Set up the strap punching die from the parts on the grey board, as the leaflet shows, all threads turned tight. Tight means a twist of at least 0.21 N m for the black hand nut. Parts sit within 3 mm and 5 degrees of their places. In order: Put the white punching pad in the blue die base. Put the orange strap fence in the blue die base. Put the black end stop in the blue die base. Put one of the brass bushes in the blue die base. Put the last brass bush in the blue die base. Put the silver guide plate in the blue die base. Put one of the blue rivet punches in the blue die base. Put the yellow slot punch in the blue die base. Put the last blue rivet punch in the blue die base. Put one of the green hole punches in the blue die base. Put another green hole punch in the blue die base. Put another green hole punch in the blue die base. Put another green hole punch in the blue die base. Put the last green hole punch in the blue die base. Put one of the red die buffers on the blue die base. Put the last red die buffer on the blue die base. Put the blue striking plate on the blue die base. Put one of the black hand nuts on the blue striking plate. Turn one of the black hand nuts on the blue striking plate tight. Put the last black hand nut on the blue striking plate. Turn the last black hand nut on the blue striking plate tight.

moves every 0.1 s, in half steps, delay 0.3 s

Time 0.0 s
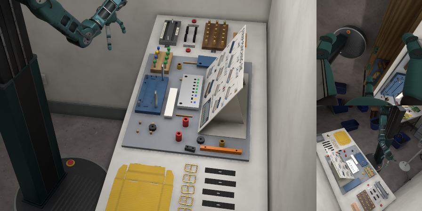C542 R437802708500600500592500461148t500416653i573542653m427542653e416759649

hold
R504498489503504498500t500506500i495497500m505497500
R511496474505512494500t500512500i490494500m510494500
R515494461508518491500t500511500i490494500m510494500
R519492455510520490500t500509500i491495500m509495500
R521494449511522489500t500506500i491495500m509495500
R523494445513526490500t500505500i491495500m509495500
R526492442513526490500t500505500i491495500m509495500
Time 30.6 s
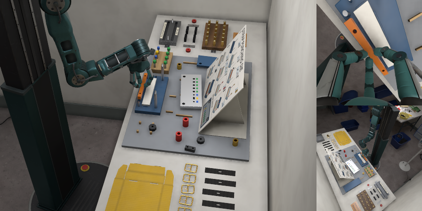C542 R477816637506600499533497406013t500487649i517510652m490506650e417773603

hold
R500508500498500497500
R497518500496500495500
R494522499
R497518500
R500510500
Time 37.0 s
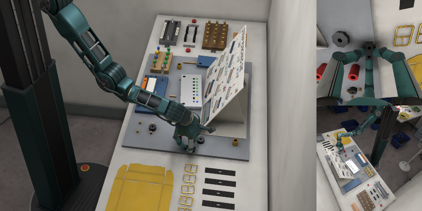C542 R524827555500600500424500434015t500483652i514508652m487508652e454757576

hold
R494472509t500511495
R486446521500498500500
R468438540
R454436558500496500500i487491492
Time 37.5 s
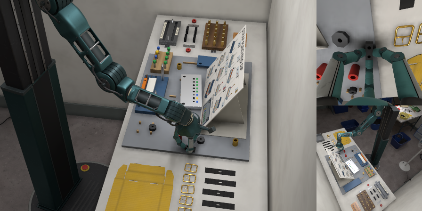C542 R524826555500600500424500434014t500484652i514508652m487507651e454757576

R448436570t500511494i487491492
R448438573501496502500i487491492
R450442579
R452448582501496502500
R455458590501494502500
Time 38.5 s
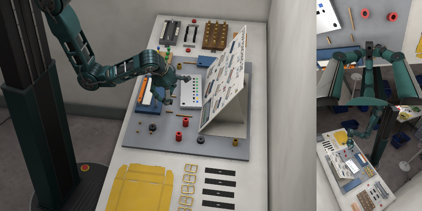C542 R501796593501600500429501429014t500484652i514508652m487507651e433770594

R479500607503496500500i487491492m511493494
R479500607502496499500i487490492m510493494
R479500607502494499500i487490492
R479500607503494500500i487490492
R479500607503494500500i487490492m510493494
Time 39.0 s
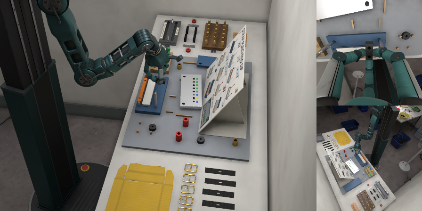C542 R495795623501600501433501426014t500484652i514508652m487507651e427772602

R479504604i487490492m510493494
R480516599502496499500i487490492m510493494
R483536586502496499500i488490492m510493494
R490566553i488490492m510493494
R496586521i488490492m510493494
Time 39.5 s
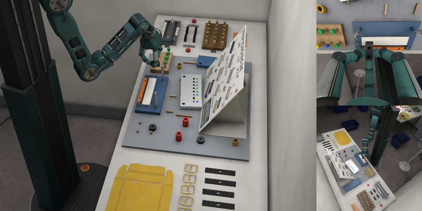C542 R489796652501600501436502423014t500484652i514508652m487507651e427772610

R497580502i488490492m510493494
R499558498i488490492m510493494
R500530497i488489492m510493494
R500510497502498499500i488489492m510493494
Ri488489492m510493494
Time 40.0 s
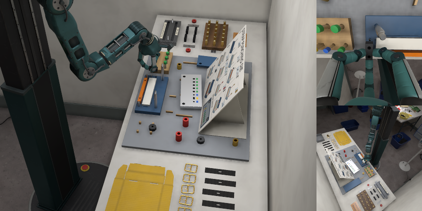C542 R487814662501600501437502422014t500484652i513508652m487507651e423772611

Ri488489492m510493494
Ri488489492m510493494
Ri488489492m510493494
R500502500i488489492m510493494
R501506502500502497500i488489492m510493494
R503508500502504496500i488489492m510493494
R502512499i488489492m510493494
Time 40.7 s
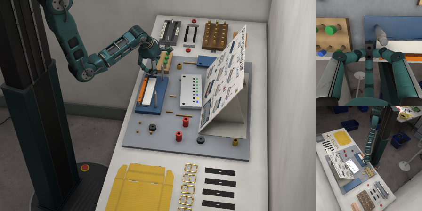C542 R487817662502600502438503422014t500484652i513508652m487507651e422772610

R499514498502502499500i488489492m510493494
R499514498i488489492m509493494
R500510500i488489492m509493494
Rt501512494i488489492m509493495
R500502500i488489492m509493495
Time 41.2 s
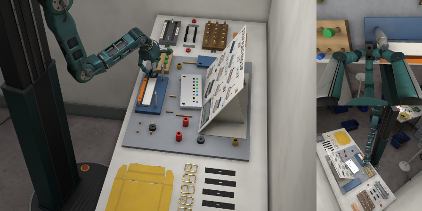C542 R487819662504600503436505423014t500484652i513508652m487507651e421773609

Ri488489492m509493495
R500500500i488488492m509493495
R500498500t500506497i494494496m505496497
R500494500t500500501i499500500m501500500
R500492500t500499500i501500500m499500500
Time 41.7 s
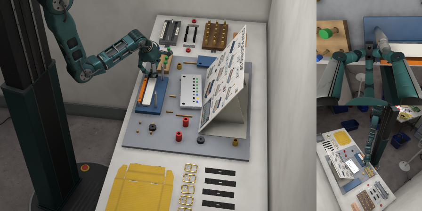C542 R487821662504600503436505423014t500484652i513508652m487507651e420773609

Rt500499500i501501500m498501500
Rt500498499i501501500m498501500
Rt500498500i502501500m497501500
Rt500497499i503502499
Rt500498500i503502500m497502500
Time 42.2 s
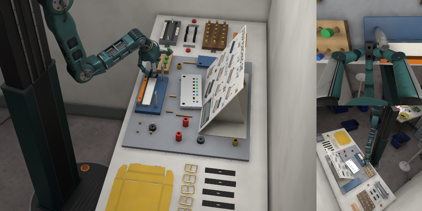C542 R487820662504600503436505423018t500482652i516509652m486508651e420773609

Rt500498500
R502488506500498500500t500498501i502501501m497502501
R504466515500496500500
R508452534500494500500m498501501
R515454559498488501500t500499500
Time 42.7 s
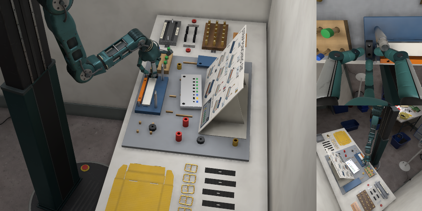C542 R487820662504600503436505423026t500479652i519511652m482510651e420773609

R534460570497482502500
R557470565497478502500
R578480549498476501500
R592492531498476501500
R593498519498478501500
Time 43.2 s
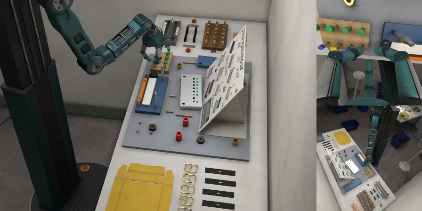C542 R493808675503600502445503416029t500477653i519511653m480511652e430770618

R585502516498480501500
R564514511498484501500
R538528506500490500500
R514528502
R503512500
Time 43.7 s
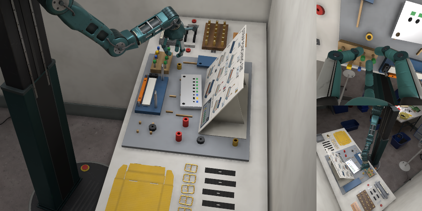C542 R516807683500600500464500407029t500477653i519511653m480511652e453756630

hold
R499500498
hold
hold
R501516502
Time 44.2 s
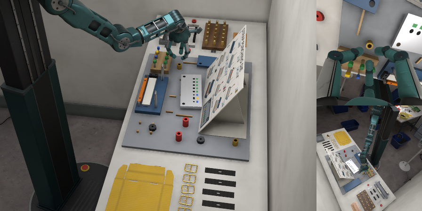C542 R520811683500600500467500406029t500477653i520511653m480511652e458752631

R503534500498498501500
R500548500
R500554500
R500546500
R500530500
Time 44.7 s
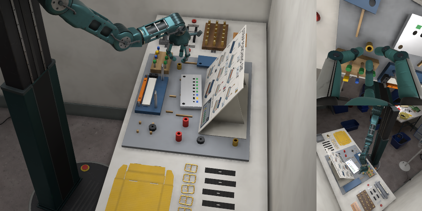C542 R520816683500600499468499405029t500477653i520511653m480511652e458751632

R500514500
R500504500
hold
Rt500503500i497499500m502499500
Rt500505500i496497500m504498500
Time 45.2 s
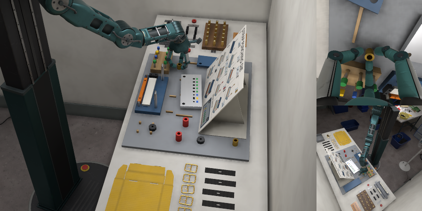C542 R520825683500600499468499405029t500477653i520511653m480511652e461749633

Rt500505500
Rt500505500i496498500m504498500
Rt500503499i495497498m504497498
Rt500507497i490494495m509495495
Rt500505497i492495496m508496496
hold
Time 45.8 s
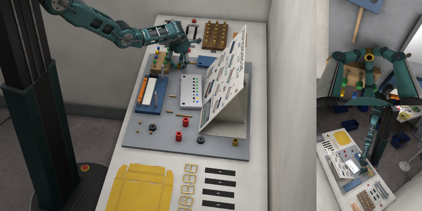C542 R520825683500600500468500405019t500483653i516509653m484509653e461749633

Rt500506498i492495496m507496497
Rt500506497i491495495m508495496
Rt500507497m509495496
R500494500t500506497
R499470498
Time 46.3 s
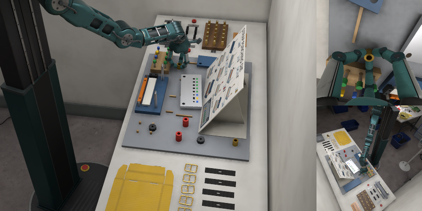C542 R520826683500600500468499405017t500484652i514508652m485509652e461749633

R498442497
R492420486
R482408473t500507497i490494495m509494495
R469414456t500508496i489493494m511493494
R461426442500502500500t500509495i488493493m512492493
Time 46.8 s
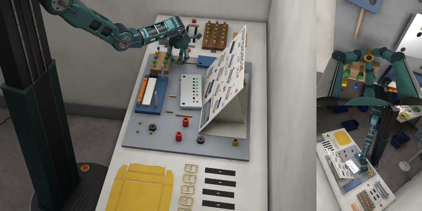C542 R520817683500600500468500405016t500484652i514508652m485509652e459751632

R452442431t500510495i487492493m513492493
R447454425m513492493
R448466429m513492493
R456476436
R469498456
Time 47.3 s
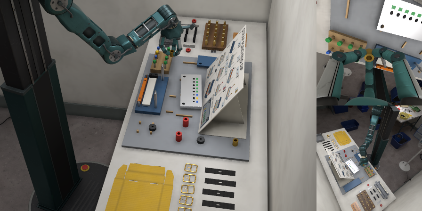C542 R510796668501600500467501406016t500484651i514508652m485508652e450761623

R483520475
R494518489
R498508497
hold
hold
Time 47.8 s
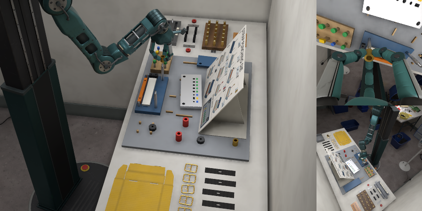C542 R501795656501600500467500406016t500484651i514508652m485508652e441767615

R498508501
R498518501501500502500
R498522501
R500522500t500508497i489493494m511493494
R500522500t500506498i492495496m508494496
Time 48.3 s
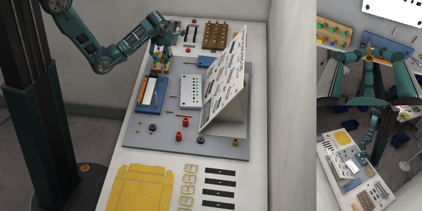C542 R500797656500600500467500406016t500484651i514508652m485508652e440767615

R500524500i492495496m508494496
R497532500i492494496m508494496
R498542501m508494496
R500548500t500506497i492495496m508494496
R500550500t500507497i491494495m509493495
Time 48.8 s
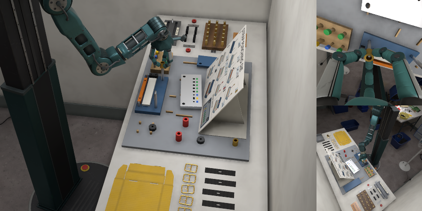C542 R500803656500600500467500406016t500484652i514508652m485508652e438768614

R500550500t500506497i491494495m509494495
R500548500t500507497i491494495m509493495
R500536500t500505497i493495496m507494496
R498524501i493495496m507494496
R498512501i493495496m507494496
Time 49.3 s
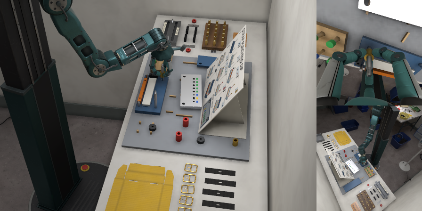C542 R500817656499600500467500406016t500484652i514508652m485508652e435769613

R500504500t500506498i492494496m508494496
Ri491494495m508493495
Rt500506497m508493495
Rt500505498i493495497m506495497
Rt500502499i498498499m502498499
